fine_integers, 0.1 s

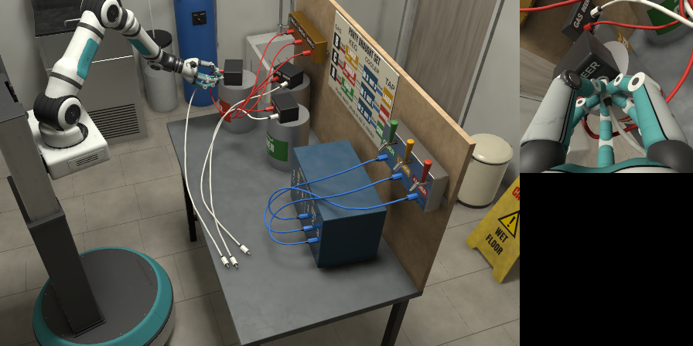R 717 157 252, 80 -49 -35, -22 31 -93, 12, tips 0 -15 142, 13 -4 141, 9 11 142, -9 11 142, -13 -4 142. Base. Camera -144 -1522 1452, 40 62 -68, 84 -54 0
71709,15660,25177,-9094,19669,-12500,1233,0,-1494,14197,1276,-397,14119,855,1073,14173,-870,1077,14169,-1320,-425,14181,0,0,0

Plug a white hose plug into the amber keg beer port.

72444,15069,25108,-9062,19698,-12513,1062,0,568,12782,-1627,551,11632,-1043,-1417,11745,1026,-1412,11741,1666,544,11671,13,-7,-3
